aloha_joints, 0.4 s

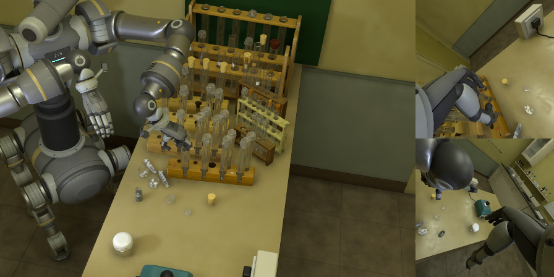R joints 120 27 -77 116 -112 100 -95, 572 -6 356, 0 0 -100, 100 0 0, 81, tips 13 -10 103, 18 89 104, 3 90 105, -11 90 102, -24 88 86. L joints 127 34 -114 98 68 -90 116, 679 189 221, -1 0 -100, -61 -79 0, 23, tips 13 -14 91, 13 -64 91, 5 -36 62, -9 -34 55, -18 -33 50. Torso joints 191. Camera 1750 -446 1501, -58 41 -70, 55 83 3
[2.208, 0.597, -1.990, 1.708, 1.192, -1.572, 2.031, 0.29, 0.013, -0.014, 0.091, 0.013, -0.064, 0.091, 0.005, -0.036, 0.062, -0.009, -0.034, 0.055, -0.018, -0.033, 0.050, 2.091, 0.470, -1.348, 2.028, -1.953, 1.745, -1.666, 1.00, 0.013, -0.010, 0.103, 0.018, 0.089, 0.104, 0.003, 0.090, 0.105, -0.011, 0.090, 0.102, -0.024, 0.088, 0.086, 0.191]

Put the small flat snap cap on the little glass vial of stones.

[2.020, 0.454, -2.028, 1.429, 1.134, -1.473, 2.098, 0.28, 0.013, -0.015, 0.090, 0.013, -0.064, 0.091, 0.005, -0.036, 0.063, -0.009, -0.034, 0.056, -0.017, -0.033, 0.050, 2.088, 0.470, -1.350, 2.028, -1.955, 1.743, -1.666, 1.00, 0.013, -0.010, 0.103, 0.018, 0.089, 0.104, 0.003, 0.090, 0.105, -0.011, 0.090, 0.102, -0.024, 0.088, 0.086, 0.192]
